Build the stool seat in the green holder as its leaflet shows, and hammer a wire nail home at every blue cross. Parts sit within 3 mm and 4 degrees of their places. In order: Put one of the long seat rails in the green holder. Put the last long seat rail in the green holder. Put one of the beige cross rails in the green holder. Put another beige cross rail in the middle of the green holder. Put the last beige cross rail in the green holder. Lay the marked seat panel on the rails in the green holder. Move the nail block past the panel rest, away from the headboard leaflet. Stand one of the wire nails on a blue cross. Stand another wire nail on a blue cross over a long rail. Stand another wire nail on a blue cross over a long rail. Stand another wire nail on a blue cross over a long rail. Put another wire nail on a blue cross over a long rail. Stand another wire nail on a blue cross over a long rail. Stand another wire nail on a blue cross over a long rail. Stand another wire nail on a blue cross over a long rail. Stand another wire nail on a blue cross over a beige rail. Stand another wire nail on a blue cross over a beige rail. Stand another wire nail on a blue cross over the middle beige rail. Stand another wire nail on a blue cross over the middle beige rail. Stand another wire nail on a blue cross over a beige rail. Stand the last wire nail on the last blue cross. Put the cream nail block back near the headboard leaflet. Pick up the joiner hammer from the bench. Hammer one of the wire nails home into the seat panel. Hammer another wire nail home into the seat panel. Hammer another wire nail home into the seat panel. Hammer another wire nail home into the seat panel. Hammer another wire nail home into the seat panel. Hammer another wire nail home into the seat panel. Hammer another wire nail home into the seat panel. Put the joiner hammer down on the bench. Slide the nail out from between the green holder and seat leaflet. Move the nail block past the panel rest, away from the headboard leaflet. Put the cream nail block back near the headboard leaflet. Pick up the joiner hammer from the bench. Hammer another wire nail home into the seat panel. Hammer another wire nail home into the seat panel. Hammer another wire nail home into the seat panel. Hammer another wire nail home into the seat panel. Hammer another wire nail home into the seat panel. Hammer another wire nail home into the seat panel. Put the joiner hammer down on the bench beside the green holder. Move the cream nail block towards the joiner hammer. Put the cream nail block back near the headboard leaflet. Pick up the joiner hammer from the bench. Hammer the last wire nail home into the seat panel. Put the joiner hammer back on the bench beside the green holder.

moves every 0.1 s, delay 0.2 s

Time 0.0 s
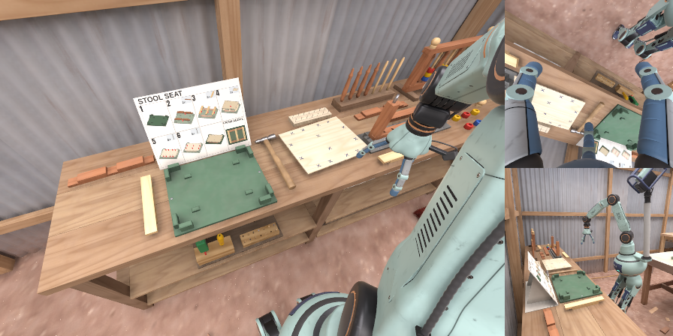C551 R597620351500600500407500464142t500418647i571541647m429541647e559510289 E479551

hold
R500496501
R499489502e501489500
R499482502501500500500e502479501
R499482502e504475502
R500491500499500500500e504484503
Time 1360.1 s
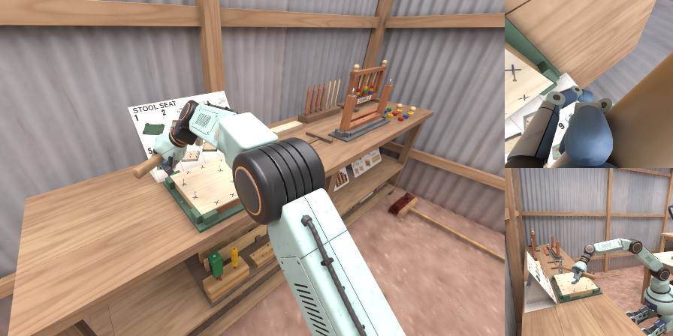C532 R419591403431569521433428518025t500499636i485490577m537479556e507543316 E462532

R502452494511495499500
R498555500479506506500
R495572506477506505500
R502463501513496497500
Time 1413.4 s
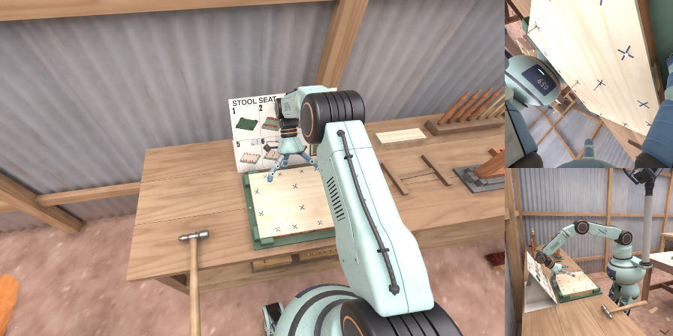C554 R536668364512572432579534550142t500391627i595555629m405555629e539572337 E490554

R495501501502500500500
R495501501502500500500
R497501500
hold
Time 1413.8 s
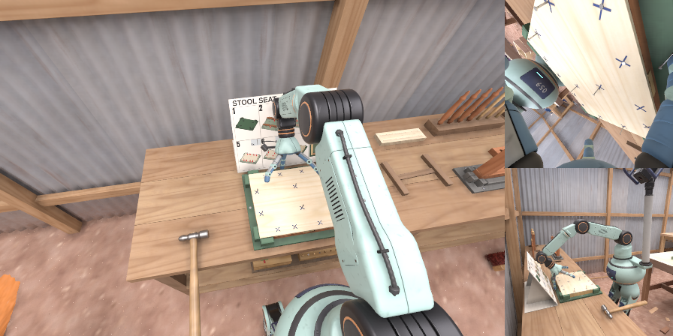C554 R533668365512574434579533551142t500391627i595555629m405555629e538571337 E490554

R500500500
hold
hold
R499497499
R497494497498500500500
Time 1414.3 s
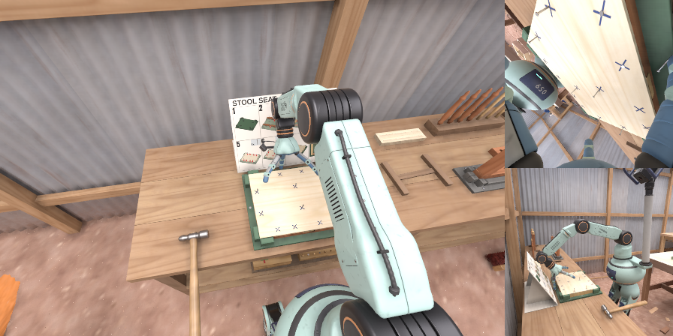C554 R533669365512575435579533552142t500391627i595555629m405555629e537571337 E490554

R498493496497500500500
R500495495496500500500
R501496495496500499500
R501498496496500499500
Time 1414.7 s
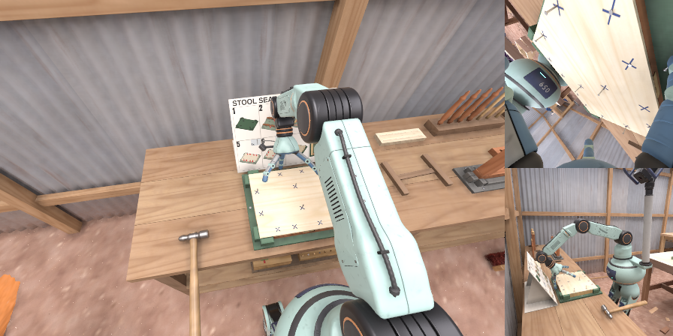C554 R532666364512573433579534551142t500391627i595555629m405555629e537570336 E490554

R501500497497500500500
R501503498498500500500
R500504499
R500504499
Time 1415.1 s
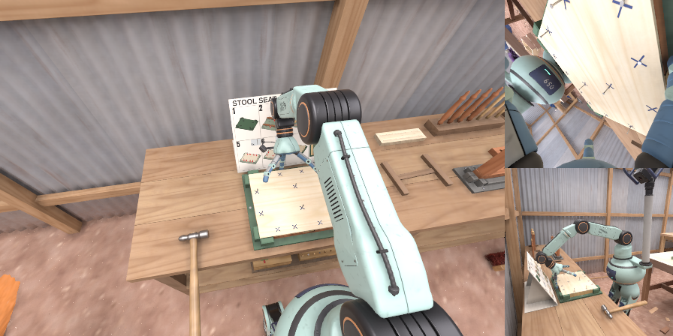C554 R532665362512570429579536549142t500391627i595555629m405555629e537571337 E490554

hold
hold
hold
hold
hold
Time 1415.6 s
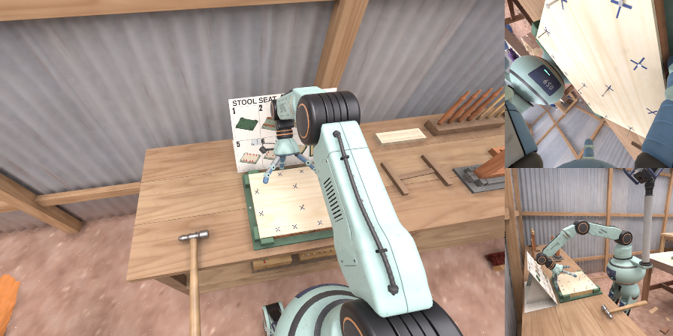C554 R532667362512569429579536549142t500391627i595555629m405555629e537572337 E490554

R503500501i501501499
R505500501
R506501502501500500500
R505501502
R504501503502500500500
R503502504503500500500
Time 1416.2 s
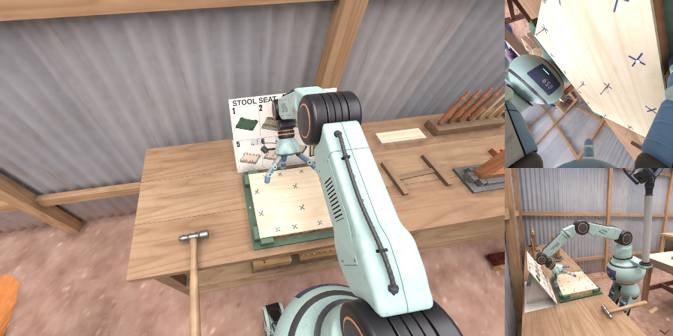C554 R534667362512570429579536549142t500391627i596555628m405555629e538572337 E490554

R502502504503500500500
R501503504503500501500
R500503504503500501500
R500502504503500500500
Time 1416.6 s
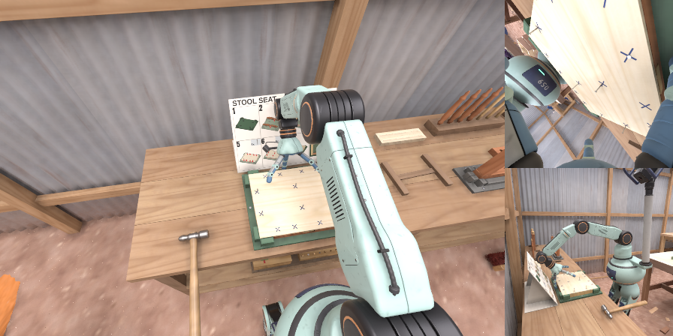C554 R536668364512572432579534550142t500391627i596556628m405555629e539571337 E490554

R500501502502500500500
hold
R500500500
hold
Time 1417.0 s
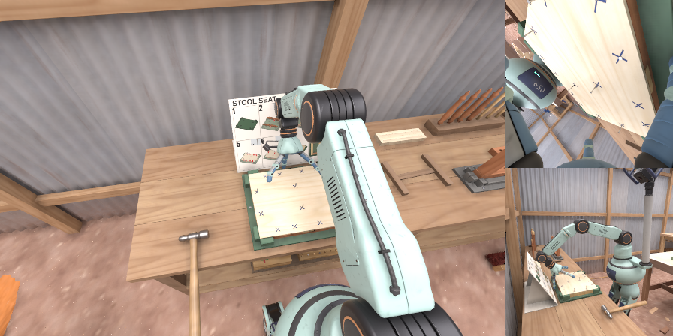C554 R536669366511575435579533552142t500391627i596556628m405555629e539571337 E490554

hold
R504500502
R509500504
R511501504
R509502503
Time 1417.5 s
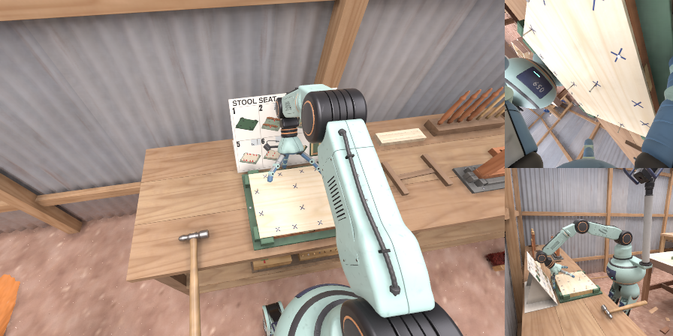C554 R537669366511575435579533552142t500391627i596556628m405555629e539571337 E490554

R506504502
R503505502
R502505501
R502505500i500499501
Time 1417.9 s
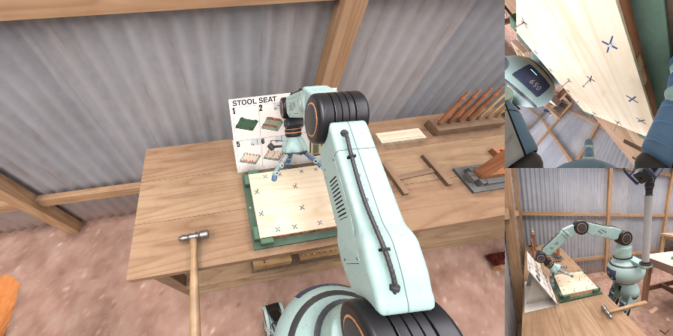C554 R540670368511575435579533552142t500391627i596556628m405555629e541572338 E490554

R501504500
Ri499499501
hold
hold
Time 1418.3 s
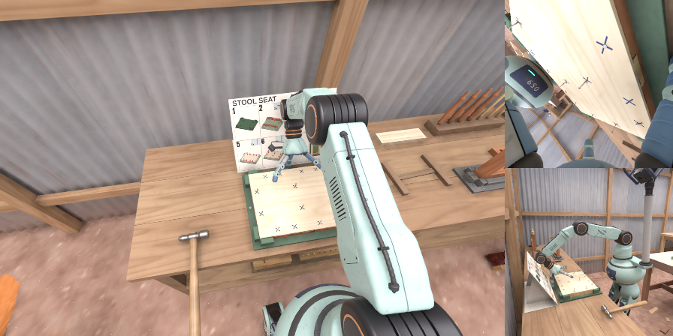C554 R541672368511575435579533552142t500391627i597555628m405555629e542574338 E490554

hold
R497500500
R495500500
R494500500
R493500499
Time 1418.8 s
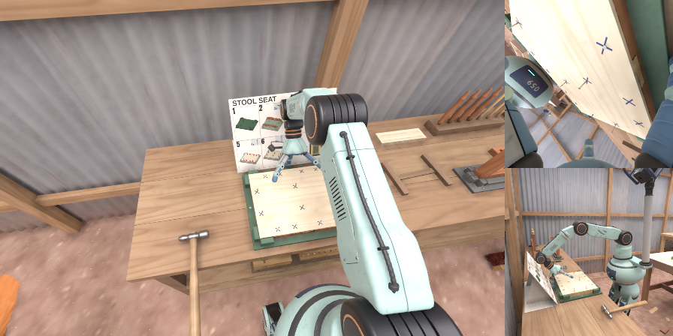C554 R540672368511575435579533552142t500391627i596555628m405555629e541574338 E490554

R492500499
R490499499
R490500498
R490500498
